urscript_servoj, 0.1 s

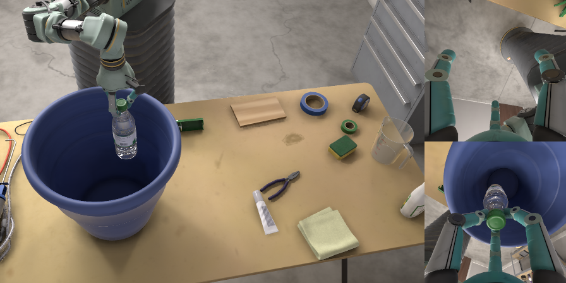R joints 135 55 -119 61 -127 139 -106, 483 -527 474, 3 -1 -100, -58 -82 -1, 18, tips 0 -19 145, 19 11 146, -9 6 145. L joints 132 48 -89 117 -98 132 -64, 337 217 485, 0 0 -100, 0 -100 0, 142, tips 0 82 147, 71 -41 147, -71 -41 147. Torso joints 391. Camera 1115 -1144 1421, -30 55 -78, 83 55 6
servoj([2.3630, 0.9641, -2.0766, 1.0570, -2.2219, 2.4276, -1.8548]) # right
rq_move(223) # right
set_thumb([0.000, -0.019, 0.145]) # right
set_index([0.019, 0.011, 0.146]) # right
set_middle([-0.009, 0.006, 0.145]) # right
servoj([2.3007, 0.8352, -1.5551, 2.0386, -1.7079, 2.2998, -1.1099]) # left
rq_move(0) # left
set_thumb([0.000, 0.082, 0.147]) # left
set_index([0.071, -0.041, 0.147]) # left
set_middle([-0.071, -0.041, 0.147]) # left
set_torso([0.391])

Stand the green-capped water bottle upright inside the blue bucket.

servoj([2.3307, 1.0231, -2.0753, 1.0936, -2.2147, 2.3853, -1.8621]) # right
set_thumb([0.000, 0.008, 0.129]) # right
set_index([-0.016, -0.011, 0.117]) # right
set_middle([0.022, -0.007, 0.120]) # right
servoj([2.3014, 0.8379, -1.5554, 2.0405, -1.7082, 2.3002, -1.1110]) # left
